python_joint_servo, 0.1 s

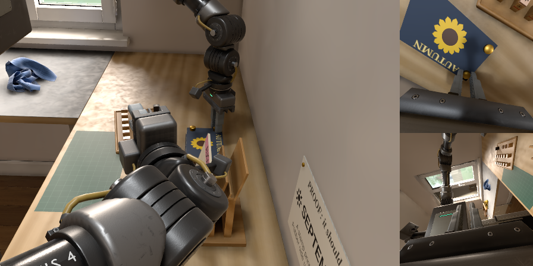R joints 61 50 -85 107 -22 53 -39, 392 -100 317, -40 92 0, 0 0 -100, 16. L joints 75 35 -109 75 -60 -5 -25, 545 335 41, 0 0 -100, -42 91 0, 17. Torso joints 812. Base. Camera 484 -581 602, 1 84 -54, 100 1 4
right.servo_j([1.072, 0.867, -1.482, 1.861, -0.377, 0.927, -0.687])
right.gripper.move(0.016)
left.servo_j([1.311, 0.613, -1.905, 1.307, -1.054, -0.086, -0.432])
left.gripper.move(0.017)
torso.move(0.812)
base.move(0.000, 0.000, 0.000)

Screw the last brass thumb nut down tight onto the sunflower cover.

right.servo_j([1.072, 0.864, -1.482, 1.856, -0.378, 0.929, -0.686])
left.servo_j([1.307, 0.604, -1.921, 1.287, -1.037, -0.076, -0.500])
left.gripper.move(0.000)
